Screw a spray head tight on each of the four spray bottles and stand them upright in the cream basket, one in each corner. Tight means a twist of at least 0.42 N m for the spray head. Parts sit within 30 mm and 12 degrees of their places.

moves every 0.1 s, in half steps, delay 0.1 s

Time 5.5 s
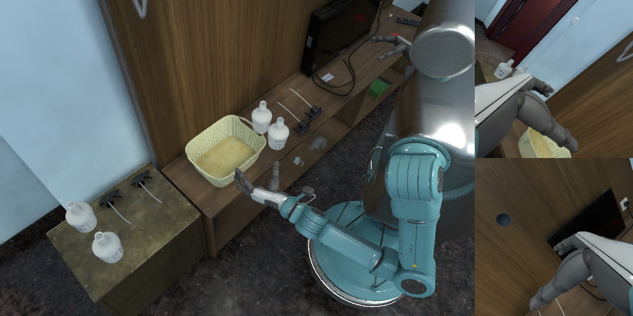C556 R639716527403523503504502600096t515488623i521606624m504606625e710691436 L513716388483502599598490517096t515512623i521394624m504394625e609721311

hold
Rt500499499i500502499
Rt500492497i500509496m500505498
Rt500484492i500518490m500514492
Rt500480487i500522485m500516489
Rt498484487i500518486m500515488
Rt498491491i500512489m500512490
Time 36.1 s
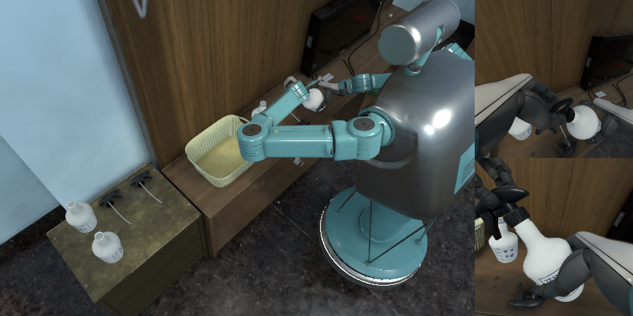C556 R584775512452584476450496586062t515507624i521584625m504584625e691744521 L565746500556576534544507411019t516470625i521434625m504439625e510703400

R498500501485480491500e495468535 L501500502560580536500t501475492i499516495m500504497
R498498501485480491500 L501496502560580536500t503464484i499524491m501509495e496442537
R498500501485482491500 L501496502559580534500t503463482i499526489m501512495
R500502500485482491500 L502500499558580536500i499527489
R500502503485480491500 L503500500559580534500
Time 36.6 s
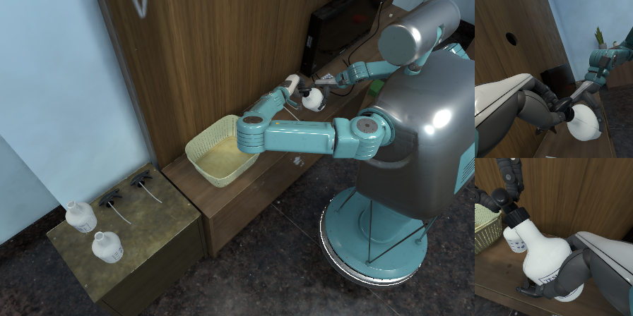C556 R584775512463583459437510577062t515507624i521584625m504584625e690737528 L565747501555576535475555420014t516466624i520435625m504439625e510694405

R500500503485480491500 L504498499558580533500e518496573
R500500503487482490500 L503498497556580534500t506463482i491521491m500514494
R500500503487482490500 L502496499558580536500
R498500501485482491500 L502496499558580536500t510462481m500515493
R498502501485482491500 L503498500558580536500
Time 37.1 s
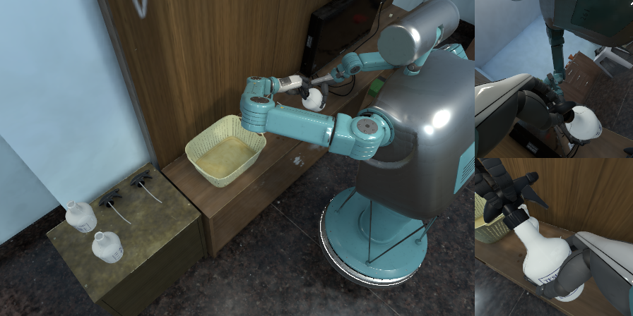C556 R585775512478580443426525563062t515507624i521584625m504584625e686732533 L566747501555575535420560497014t512467624i522439625m504438625e515693423

R500502500485482491500 L503498500558580536500t508463482i500524490m500512494
R500502500485480491500 L503498497558580536500e537468555
R498502501485480491500 L502498496558580536500
R498502501485482491500 L500498497558578536500i492523489m501512494
R500502500485482491500 L500500500558578536500
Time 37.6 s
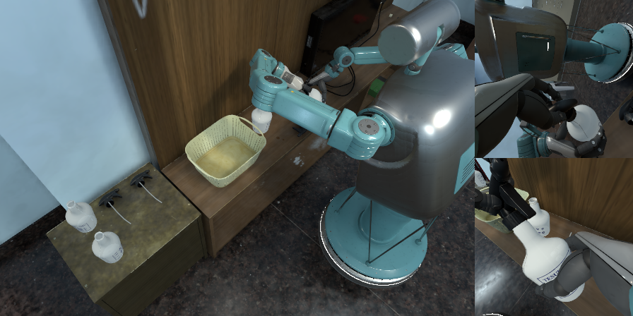C556 R585775511496572431419538545062t516507624i521584625m504584625e680729535 L566747500556575535437512576013t517467624i529439625m503439625e524688439

R501504502487482490500 L499498498559578537500t506466483i493525488m501513494
R501504502487482490500 L499496498559580537500
R503506500485480491500 L497498497558580536500t503468484i501526488m501509495e500448490
R503506500485480491500 L497498497558580536500
R503506500487480490500 L497498497559578534500
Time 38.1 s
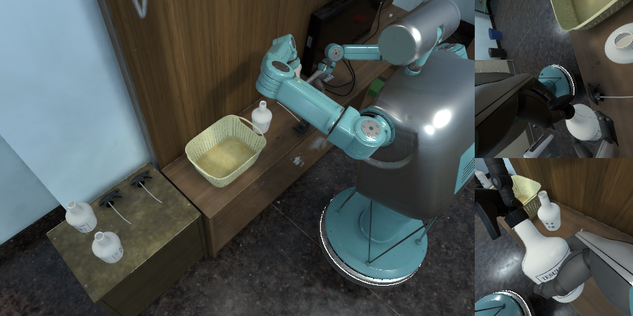C556 R585774511514562423417549525062t519507625i521584625m504583625e671729536 L567747501556576534509454588009t518464623i519437626m504442624e527676441

R503506500487480490500t497539492m501486497 L497496497559578534500
R503506500485480491500 L497496497559578534500t500469484e488456463
R503506500488480492500t495539492 L496496498559578534500
R504506499489482493500 L497496497554570531500
R503508497491484492500 L497498497544558526500t496470485i505527488m501506497
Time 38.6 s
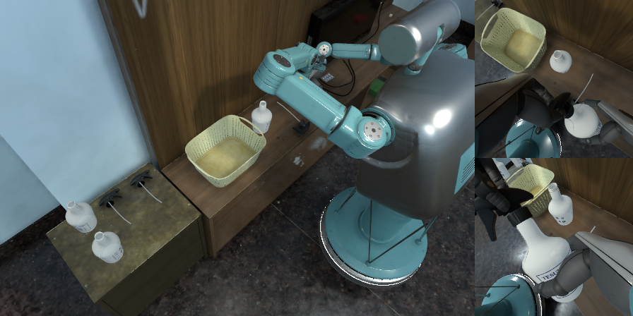C556 R585774511533549419419558501062t520507624i520584625m504583625e658728534 L566747500555576534576437515007t522462623i515437625m504444623e523665432

R504508499492488494500 L497496497534544519500
R504506499495490497500 L497494497526532513500t492471485
R506506498497492497500t494539492 L499494498516522507500t490471485i505526489
R506508498 L499496498511512504500
L499496498507506502500t486471485i505527488m500503498
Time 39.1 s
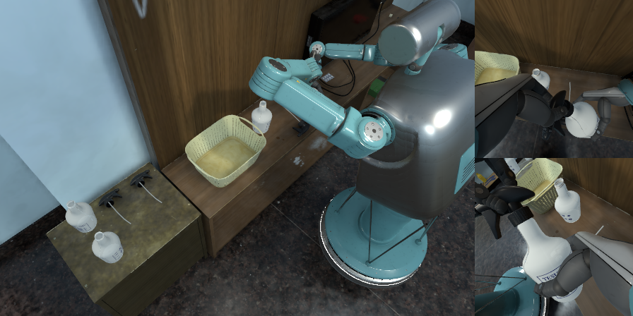C556 R585774511540543419420560492062t519507624i520584625m504584625e653728533 L566747500555576534583450477005t527461623i515436625m504446622e521665428

hold
R506508498497496497500 Lt483472485
L497494500504502499500
Rt493539492i500474496 Lt482472484i505528487
hold
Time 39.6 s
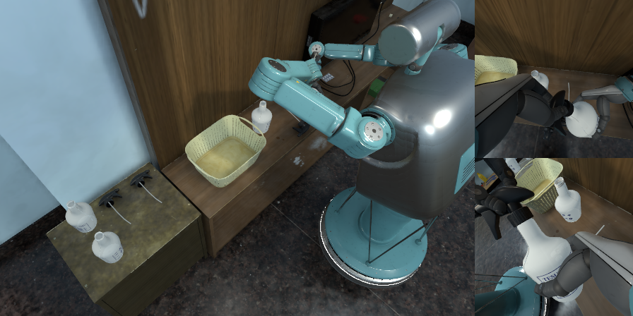C556 R585774511541542419421560492062t518507624i520584625m504584625e653728532 L566748500555577533583452473005t527461623i515436625m504446622e521665428

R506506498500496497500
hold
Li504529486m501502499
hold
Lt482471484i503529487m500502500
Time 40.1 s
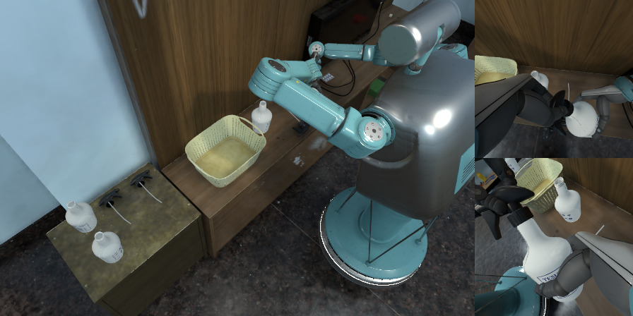C556 R585774511541543419421561492061t518508624i520584625m504583625e653728532 L566748500555577533583452473006t527461623i517435625m504446622e521665428

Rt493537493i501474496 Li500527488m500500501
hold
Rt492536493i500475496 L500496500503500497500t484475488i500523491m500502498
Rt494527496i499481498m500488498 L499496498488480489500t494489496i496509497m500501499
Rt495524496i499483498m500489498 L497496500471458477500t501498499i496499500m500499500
